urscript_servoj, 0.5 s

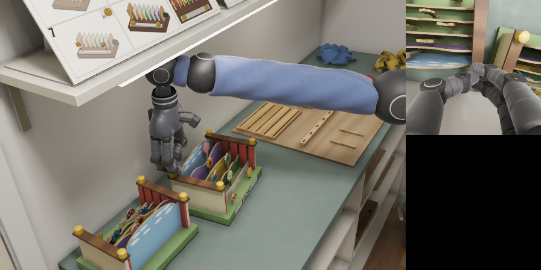R joints 40 11 18 61 -16 -102 -58, 935 -524 959, 1 0 -100, 61 79 0, 0, tips 0 -1 171, 15 5 176, -15 5 176. Torso joints 944. Base. Camera 984 385 1595, -12 -84 -52, -98 19 -7
servoj([0.6984, 0.2005, 0.3221, 1.0593, -0.2857, -1.7804, -1.0040])
rq_move(255)
set_thumb([0.000, -0.001, 0.171])
set_index([0.015, 0.005, 0.176])
set_middle([-0.015, 0.005, 0.176])
set_torso([0.944])
set_base([0.000, 0.000, 0.0000])

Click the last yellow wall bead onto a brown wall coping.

servoj([0.6928, 0.1987, 0.3198, 1.0684, -0.2876, -1.7917, -1.0014])
set_thumb([0.000, 0.019, 0.160])
set_index([0.015, -0.017, 0.166])
set_middle([-0.015, -0.015, 0.166])
set_torso([0.942])
set_base([0.000, 0.000, -0.0002])
